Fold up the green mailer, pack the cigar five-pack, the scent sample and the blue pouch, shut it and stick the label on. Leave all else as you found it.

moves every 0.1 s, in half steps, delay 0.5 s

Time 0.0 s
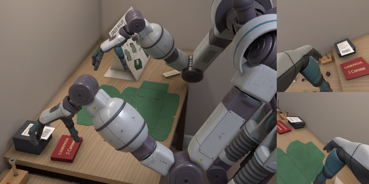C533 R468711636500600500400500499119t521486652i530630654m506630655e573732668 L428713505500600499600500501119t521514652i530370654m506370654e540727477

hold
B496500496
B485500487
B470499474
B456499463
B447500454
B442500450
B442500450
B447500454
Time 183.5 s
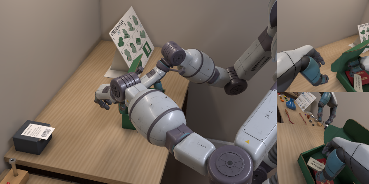C533 R512730590497600499405497469077t521509654i530606654m505606655e622737646 L478709550520590539589500454042t522473653i530411655m506411655e561676427

R507500521
R499502502
hold
R500500500500500500500
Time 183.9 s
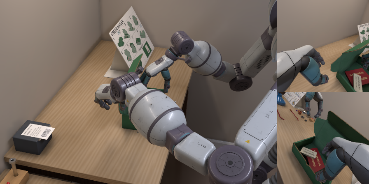C533 R521726610498600499401498483077t521509654i530606654m505606655e632737656 L479709550520590539589500454042t522473653i530411655m506411655e561676427

Rt500498500i499504501m500494498
R500500500t500491500i496511501m501477487
Rt500483499i494514500m502455464
Rt500481498i493517497m503458447
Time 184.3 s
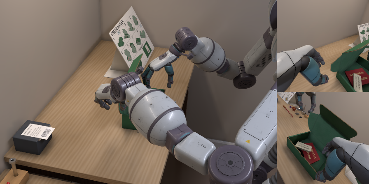C533 R525726618498600499401498489077t521509654i530606654m505606655e637736659 L479709550520590539589500454042t522473653i530411655m506411655e561676427

Rt500486498m502476456
Ri498507498m501494476
Rm500499492
hold
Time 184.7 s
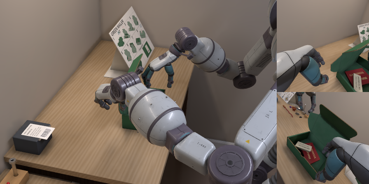C533 R525726618498600499401498489077t521506654i528612655m506596650e637736660 L479709550520590539589500454042t522473653i530411655m506411655e561676427

hold
R516500546500512500500t500502500i499491502
R531498591500522500500t500505501i499487502
R539498611500526500500t500508501i500486501
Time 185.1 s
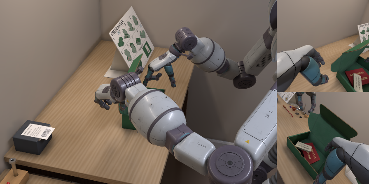C533 R525726618498600499401498489085t521486652i522629653m508554596e637736659 L478709550520590539589500454042t522473653i530411655m506411655e561676427

R539498611500526500500t500509501i500489500
R537500610501526498500t500510500i500490500
R536502609501526498500t500510500i500490498
R534504608501526498500t500511500i500492496
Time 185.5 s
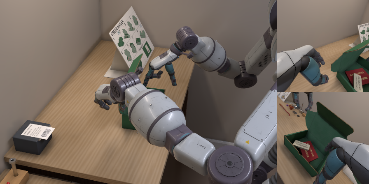C533 R527726625498600500400498495081t521488652i521624654m508554593e639736661 L478709550520590539589500454042t522473653i530411655m506411655e561676427

R533504610501526498500t500511500i500494495e547492518
R530504611501524498500t500510497i500496494e541492516
R530506611503524499500t501508495i500499499
R528508612503526499500t500505501i501494497m500500498
